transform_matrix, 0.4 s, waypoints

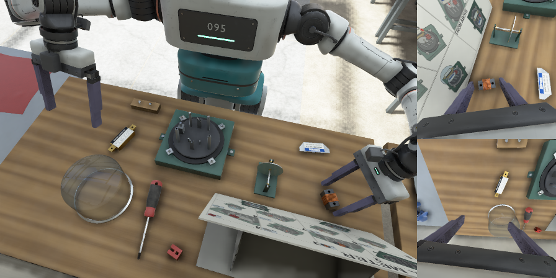R 423 -301 1073, 38 -6 -92, 16 99 0, 128. L 424 390 914, 14 -37 -92, -93 -36 0, 74. Base. Camera 747 111 1586, -53 -11 -84, -22 97 1
right matrix: -0.911 0.161 0.380 0.423 0.150 0.987 -0.060 -0.301 -0.385 0.002 -0.923 1.073; gripper: 0.128
left matrix: 0.327 -0.935 0.141 0.424 -0.858 -0.356 -0.371 0.390 0.397 0.001 -0.918 0.914; gripper: 0.074
base: 0.000 0.000 0.000

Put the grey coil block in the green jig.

left matrix: 0.327 -0.934 0.142 0.424 -0.858 -0.356 -0.371 0.389 0.397 0.000 -0.918 0.903
